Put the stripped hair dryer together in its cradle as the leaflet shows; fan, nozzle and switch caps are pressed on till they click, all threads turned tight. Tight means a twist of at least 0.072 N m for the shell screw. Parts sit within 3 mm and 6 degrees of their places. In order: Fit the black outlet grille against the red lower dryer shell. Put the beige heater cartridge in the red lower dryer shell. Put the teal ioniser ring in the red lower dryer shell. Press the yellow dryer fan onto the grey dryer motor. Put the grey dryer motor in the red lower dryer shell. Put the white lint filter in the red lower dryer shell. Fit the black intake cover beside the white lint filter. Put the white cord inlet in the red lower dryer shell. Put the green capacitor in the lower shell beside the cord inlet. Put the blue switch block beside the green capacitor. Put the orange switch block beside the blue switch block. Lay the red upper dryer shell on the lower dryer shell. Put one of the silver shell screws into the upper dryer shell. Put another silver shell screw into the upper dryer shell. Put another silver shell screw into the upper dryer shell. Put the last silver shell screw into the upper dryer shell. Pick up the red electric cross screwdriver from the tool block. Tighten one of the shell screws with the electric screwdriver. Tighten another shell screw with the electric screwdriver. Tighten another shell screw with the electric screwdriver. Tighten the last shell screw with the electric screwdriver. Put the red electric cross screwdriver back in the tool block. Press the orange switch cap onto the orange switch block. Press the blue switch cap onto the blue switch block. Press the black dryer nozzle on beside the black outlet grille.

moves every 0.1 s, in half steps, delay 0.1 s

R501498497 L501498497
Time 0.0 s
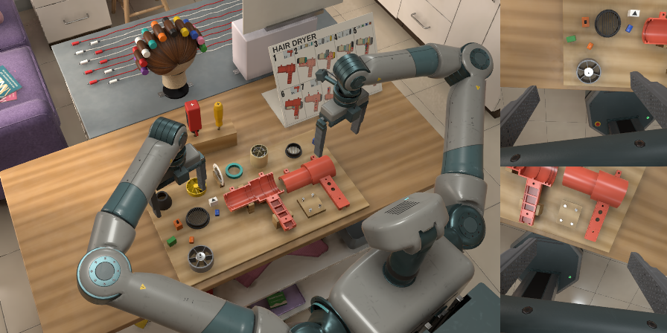C554 R568801487500600500580500561128e649748508 L461805441500600500580500561128e436750361

R510502509500502500500 L511504507503502501500
R523506530500506500500 L523512524503506503493
R542512559500514500500 L545526548506512504500
R563518588500520500500 L566538572509516507495
R577524611500524500500e582544492 L583548590512520509500e527510588
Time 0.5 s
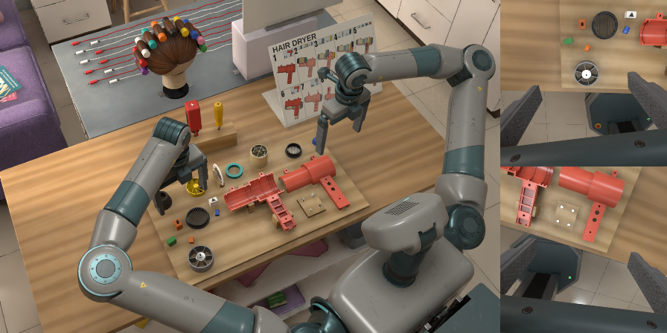C554 R571802492500600500582500557128e655752508 L465808445499600502582500558116e437751366

R585526620500526500500 L592552599516522509495
R589528625502526499500 L596554602516524509500
R591528625502526499500 L596556602518524509494
R588528624502526499500 L596556604517524507500
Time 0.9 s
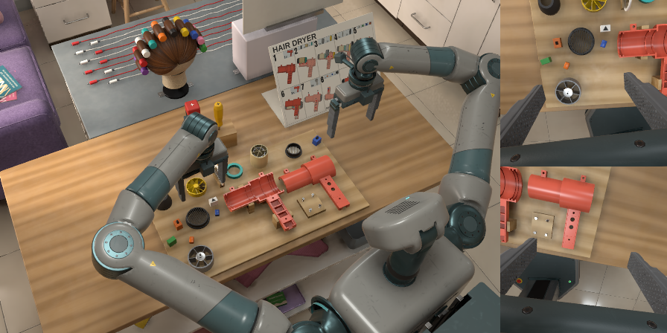C554 R584806510500600499589501546128e668759506 L478816460494599509588501548105e443753381

R585526620502526499500e554534485 L596556604517524507495e549526602
R575522605502524499500e540524488 L597556606517524507500e552530598
R562518584504518499500 L596556604519524506495e558530598
R541510556504512499500 L596556604519524506500e559536594
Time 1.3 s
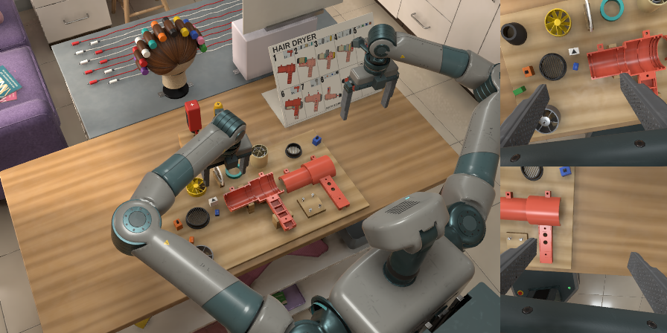C554 R596810528499600499594501534128e676764503 L493825476492598518593501537095e450757396

L598556603518524504495e562538591
R508500512 L596554604518524504500
L597554606520524503495
L597554606520524503500
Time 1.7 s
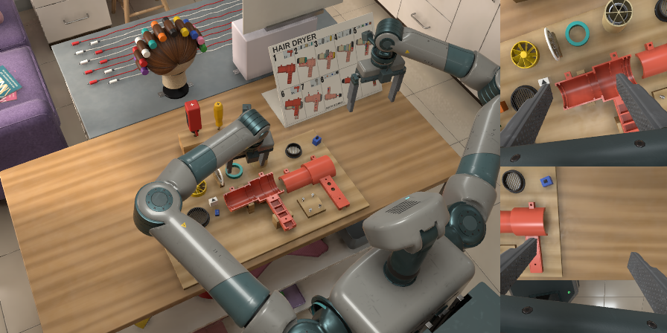C554 R600811534500600500595500530128e677765503 L507833493492596527597501525085e460762410

L599554605520526503495
L599554605520526503500
L599554605520524502495
L599554605520524502500
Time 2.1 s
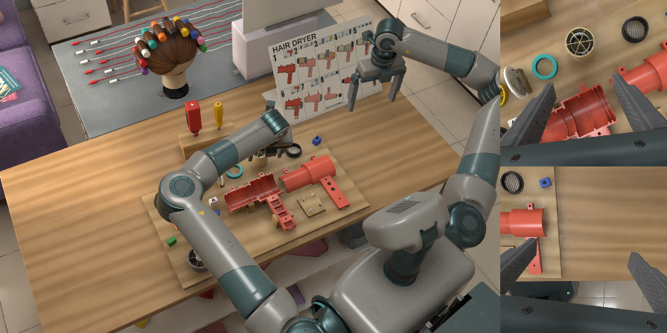C554 R600811534500600500595500530128e677765503 L522842509495593536599501512075e472770422

L599554605520524502496
L595556600519524500500
L588560592519522500500
L567562570515516499500
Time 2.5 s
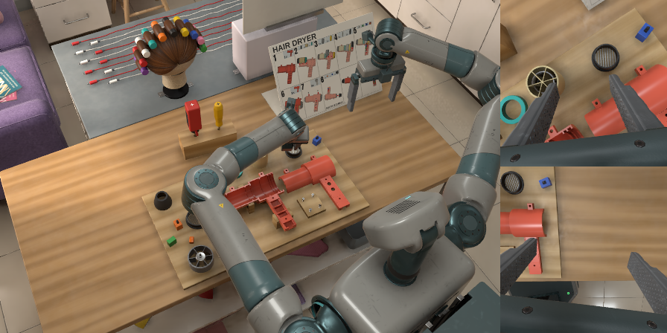C554 R600811534500600500595500530128e677765503 L537851525500589545600500500071e484779431

L541560545511510500500
L518546521
L506528506
hold
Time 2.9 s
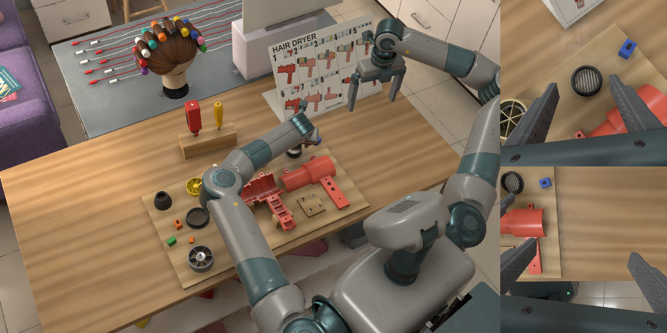C554 R600811534500600500595500530128e677764503 L544860532503587549600500494071e490785434

L499502498502500499500
hold
hold
hold
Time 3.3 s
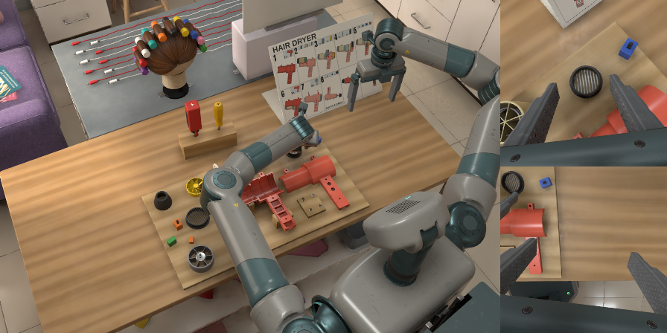C554 R600811534500600500595500530128e677765503 L544861533503587550600500494071e490786434

hold
hold
R498494494 L500496494
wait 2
L499496496
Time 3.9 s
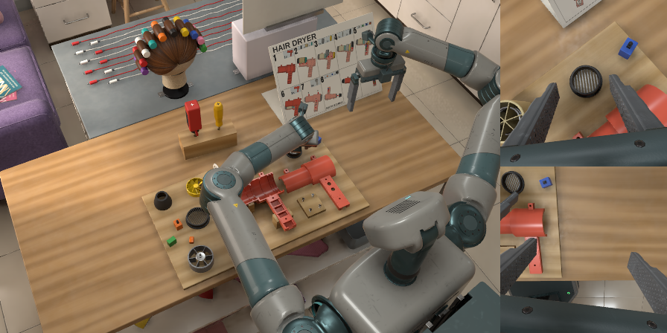C554 R600811533500600500595500530128e677764503 L544861532503587550600500494071e489786434

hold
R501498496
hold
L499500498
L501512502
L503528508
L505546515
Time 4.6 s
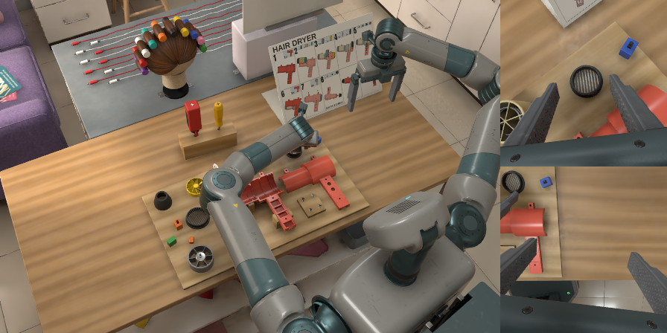C554 R600811533500600500595500530128e677764503 L544862533503587550600500494071e490787434

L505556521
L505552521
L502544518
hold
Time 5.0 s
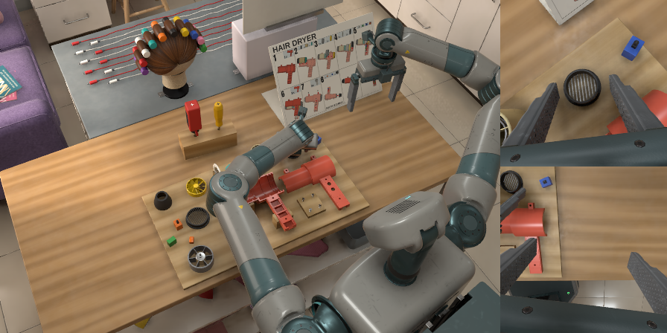C554 R600811533500600500595500530128e677764503 L545870536503587549600500494071e494792435

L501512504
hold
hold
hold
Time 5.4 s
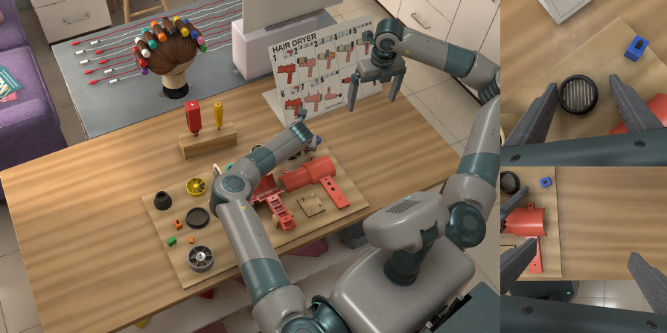C554 R600811533500600500595500530128e677764503 L545872537503587550600500494071e495794436

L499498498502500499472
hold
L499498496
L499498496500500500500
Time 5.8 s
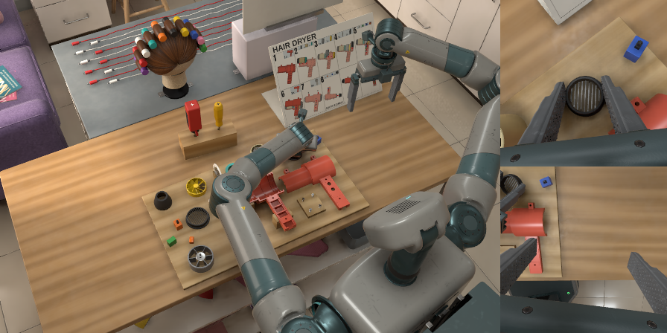C554 R600811533500600500595500530128e677764503 L545872537503586550600500494050e495794436

hold
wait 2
L499474496
L495450493498496501500
L483434481489486500500
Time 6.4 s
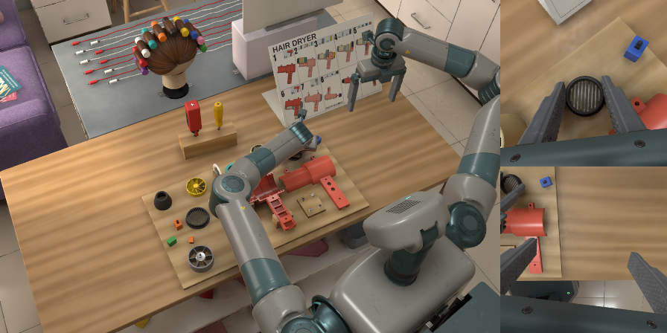C554 R600811533500600500595500530128e677764503 L545871537503587550600500494050e494792435

L469436466480474498500
L458444453472464499500
L453452446470460498500
L453456445467458497500
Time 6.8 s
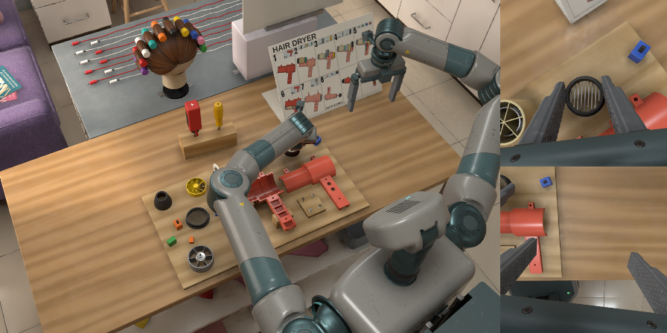C554 R600811533500600500595500530128e677764503 L541862533497591542600500507050e494785436

L452458443466456495500
L452458443468456492500
L454458442467456490500
L454460442468456488500
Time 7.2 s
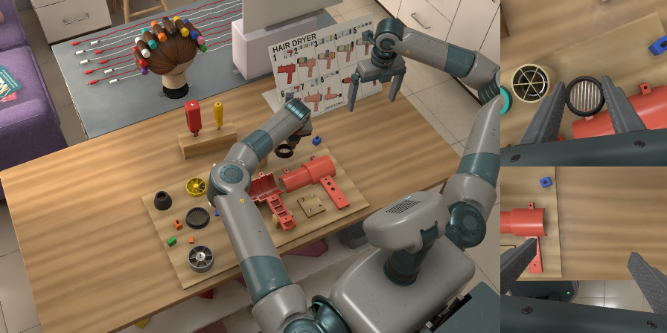C554 R600811533500600500595500530128e677764503 L534856525493597525596500529050e494780435

L457462443467456486500
L457470443469456485500
L457474443471456483500
L457482443472456482500
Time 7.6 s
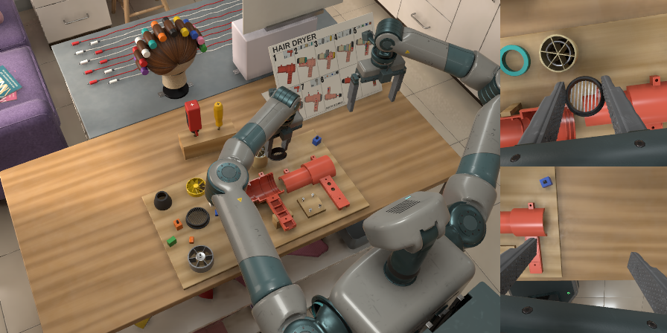C554 R600811533500600500595500530128e677764503 L527851517496600507586500551050e492778434

L459486444474456480500
L462492446474456480500
L462494446475456477500
L462496448477456476500
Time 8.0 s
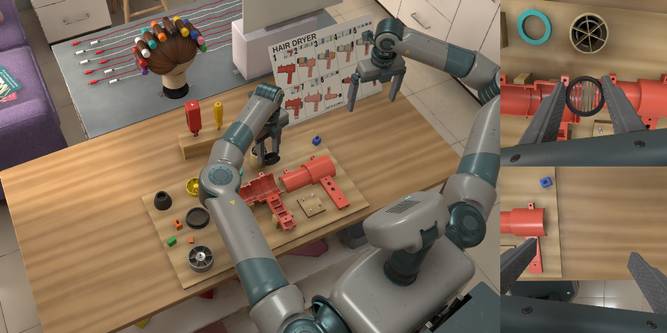C554 R600811533500600500595500530128e677764503 L521849509506600494572500569050e487780432

L462496448478456474500
L461494450480456473500
L461496450482456473500
L464494451484456472500
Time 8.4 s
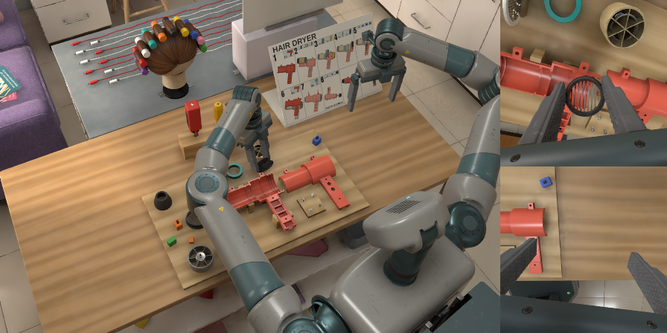C554 R600811533500600500595500530128e677764503 L515849502522597486554500584050e478783427

L464494453485456469500
L464494453487456469500
L463496456489456468500
L463496456492456467500
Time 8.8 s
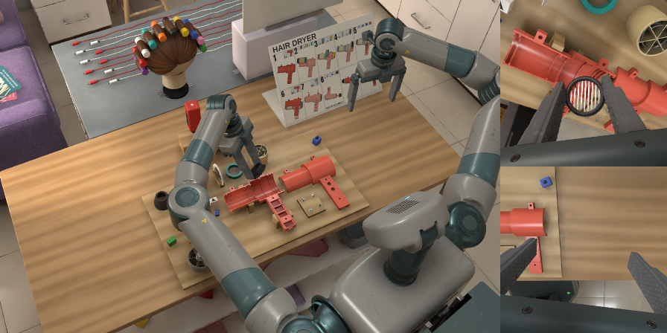C554 R600811533500600500595500530128e677764503 L509848495540591486533500594050e466788419

L463500456492456467500
L462502458494456466500
L462504458496456465500
L461506461499456466500
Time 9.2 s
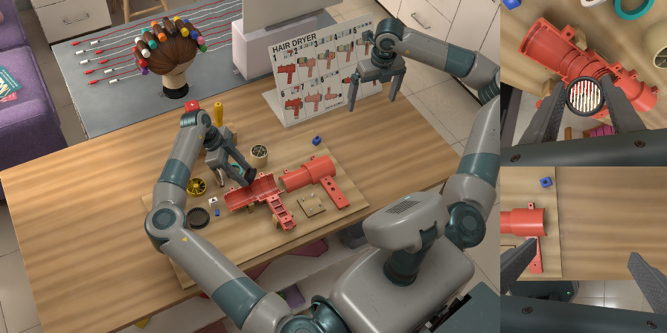C554 R600811533500600500595500530128e677764503 L504848489557582494511500599050e454795406

L461506461501456466500
L459508462503456467500e437554395
L459508463505456466500e442552391
L458508464507456466500e449556385
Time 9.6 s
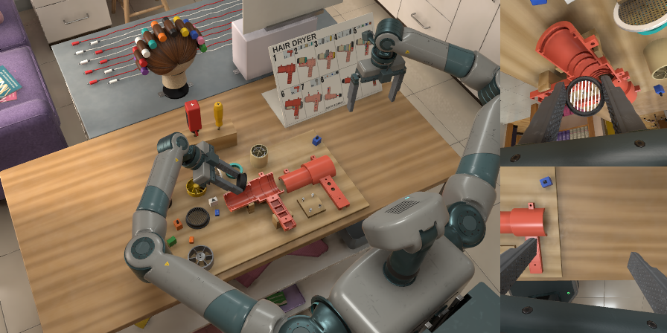C554 R600811533500600500595500530128e677765503 L498850484570571509487500599050e443803390

L458508464510456467500
L456512465510458467500
L458518466511460471500
L470530475509470478500
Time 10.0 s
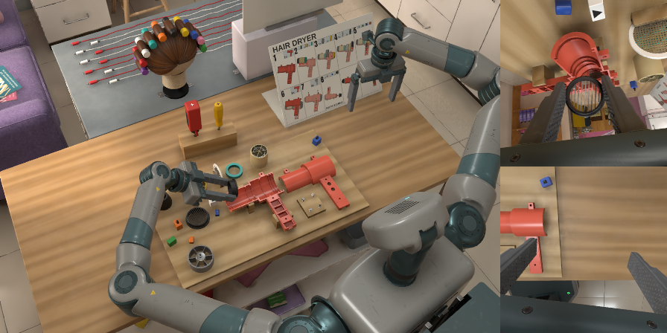C554 R600811533500600500595500530128e677765503 L492852479577558529465500594050e437812372

L481540483
L490534491
hold
hold
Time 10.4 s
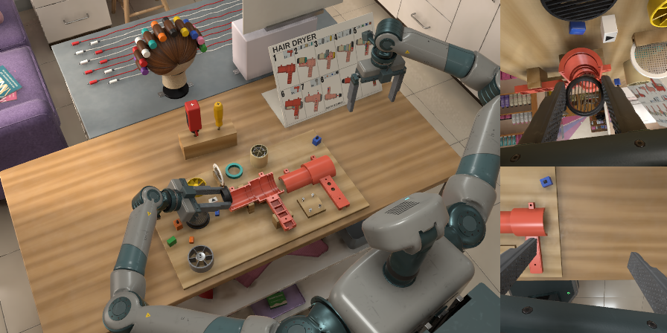C554 R600811533500600500595500530128e677765503 L488857476577551538456500590050e436818365

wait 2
L501498497
hold
L502498499
L504498499
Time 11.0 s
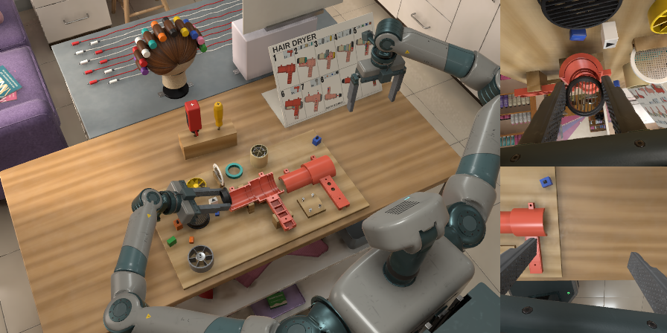C554 R600811533500600500595500530128e677765503 L488858476577551538456500590050e436818365

hold
hold
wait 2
L501508497499498498500
L503516497
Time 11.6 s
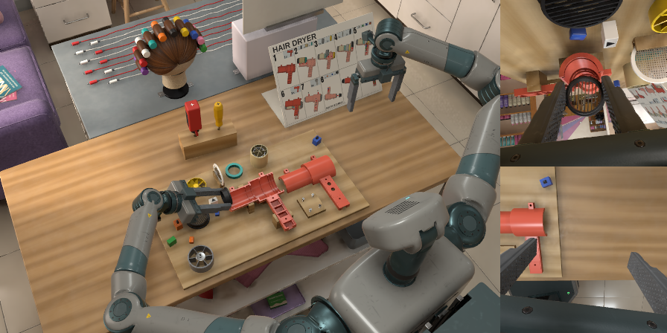C554 R600811533500600500595500530128e677765503 L489858476577551538456500590050e437818365

L503524497
L503526497502498499500
L501526497
L501522497
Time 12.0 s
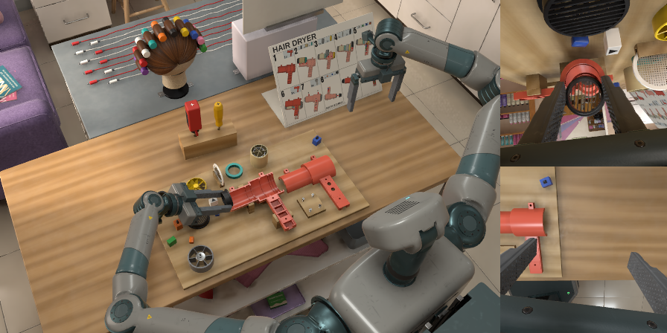C554 R600811533500600500595500530128e677765503 L489861476577550539455500589050e437820364

L501516497
hold
hold
hold
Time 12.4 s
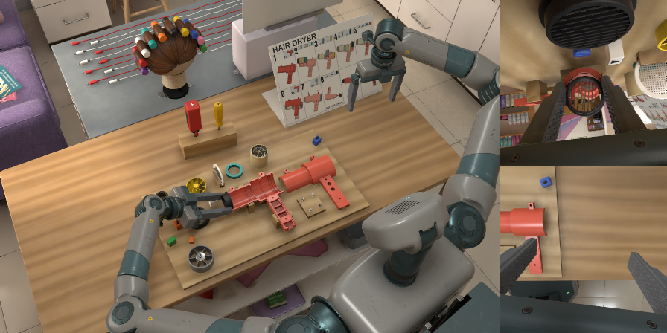C554 R600811533500600500595500530128e677765503 L489864476577550540454500589050e438822364

hold
L499498498500500500513
hold
hold
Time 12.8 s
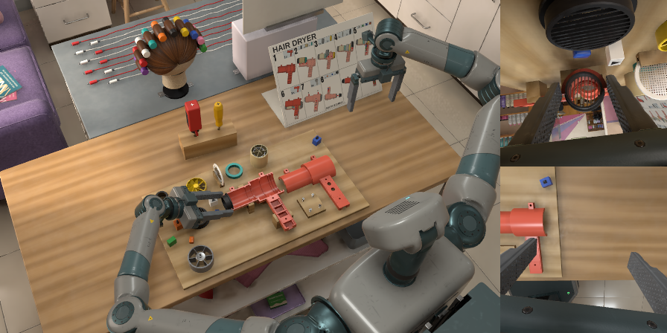C554 R600811533500600500595500530128e677765503 L489864476577550540454500589063e438822364

hold
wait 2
R497498497500502500497 L499492496
R476508493503506501500 L488476491
R452520491508514504495 L477456483498502501500
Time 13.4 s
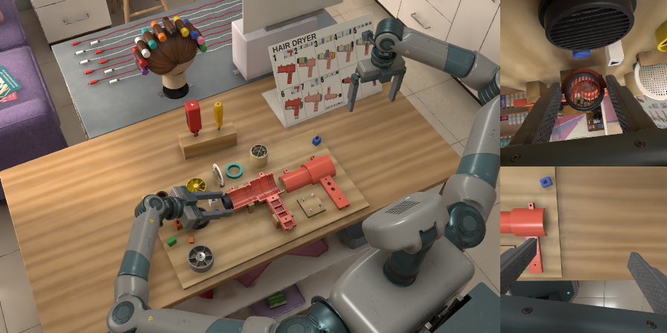C554 R600811533500600500595500530125e677764503 L489864476577550540454500589063e437821364

R417536487516522503500 L467442467494510508500
R390546482521530505494 L463440449491520518500
R369556478525536504500 L466448440490530527500
R360560477527538505494e390492537 L470462434488536532500
